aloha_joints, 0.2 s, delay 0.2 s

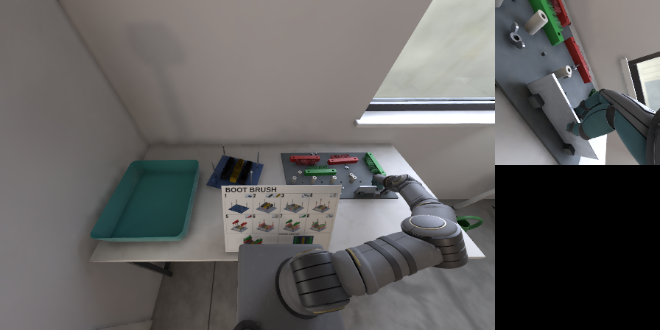R joints 81 71 46 66 -34 22 -52, 454 -475 58, 0 -34 -94, 100 0 -1, 0, tips 12 32 104, 20 45 106, 5 46 105. Torso joints 581. Base. Head 0 50. Camera 17 157 749, 64 0 -77, 0 -100 0
[1.410, 1.233, 0.795, 1.155, -0.599, 0.382, -0.912, 0.00, 0.012, 0.032, 0.104, 0.020, 0.045, 0.106, 0.005, 0.046, 0.105, 0.581, 0.000, 0.000, 0.000, 0.000, 0.871]

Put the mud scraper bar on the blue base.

[1.428, 1.018, 0.796, 1.318, -0.562, 0.410, -0.807, 0.00, 0.014, 0.045, 0.100, 0.018, 0.037, 0.103, 0.005, 0.041, 0.103, 0.581, 0.000, 0.000, 0.000, -0.001, 0.871]
